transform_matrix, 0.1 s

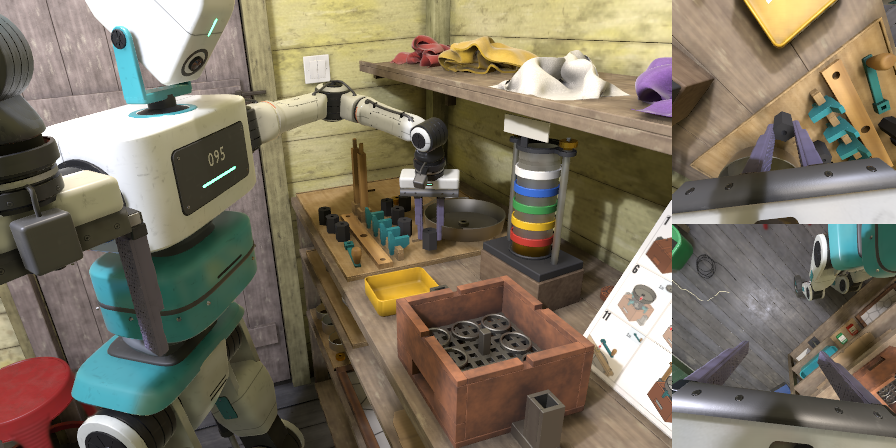R 240 -400 1137, 0 0 -100, 34 94 0, 128. L 418 440 903, -2 20 -98, -100 -6 1, 33. Base. Camera 557 -632 1403, -30 87 -40, 95 30 -7
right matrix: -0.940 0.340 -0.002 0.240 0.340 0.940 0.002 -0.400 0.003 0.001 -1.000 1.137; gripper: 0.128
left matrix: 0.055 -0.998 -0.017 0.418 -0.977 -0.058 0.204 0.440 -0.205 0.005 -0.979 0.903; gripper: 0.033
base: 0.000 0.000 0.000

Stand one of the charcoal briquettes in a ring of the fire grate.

left matrix: 0.054 -0.998 -0.017 0.424 -0.977 -0.057 0.205 0.415 -0.206 0.006 -0.979 0.928; gripper: 0.022
